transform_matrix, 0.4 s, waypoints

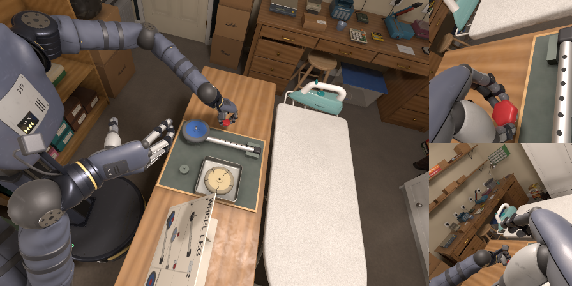R 440 -60 491, -2 96 -27, 100 4 7, 96, tips 15 -12 123, 21 106 124, 4 106 125, -13 107 122, -28 104 102. L 667 293 103, 0 0 -100, -88 -48 0, 28, tips 15 -26 124, 24 -70 125, 6 -69 125, -10 -41 57, -22 -41 52. Camera 576 -346 888, 5 55 -83, 99 8 11
right matrix: -0.074 0.997 -0.022 0.440 0.265 0.041 0.963 -0.060 0.961 0.066 -0.268 0.491; gripper: 0.096; thumb: 0.015 -0.012 0.123; index: 0.021 0.106 0.124; middle: 0.004 0.106 0.125; ring: -0.013 0.107 0.122; little: -0.028 0.104 0.102
left matrix: 0.479 -0.878 0.003 0.667 -0.878 -0.479 -0.005 0.293 0.005 0.000 -1.000 0.103; gripper: 0.028; thumb: 0.015 -0.026 0.124; index: 0.024 -0.070 0.125; middle: 0.006 -0.069 0.125; ring: -0.010 -0.041 0.057; little: -0.022 -0.041 0.052

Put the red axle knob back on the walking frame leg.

right matrix: -0.075 0.997 -0.022 0.440 0.266 0.041 0.963 -0.060 0.961 0.066 -0.268 0.491
left matrix: 0.594 -0.804 -0.006 0.608 -0.804 -0.594 -0.004 0.279 0.000 0.007 -1.000 0.143; gripper: 0.013; thumb: 0.017 -0.052 0.114; index: 0.022 -0.054 0.121; middle: 0.006 -0.056 0.120; ring: -0.011 -0.043 0.056; little: -0.021 -0.041 0.052
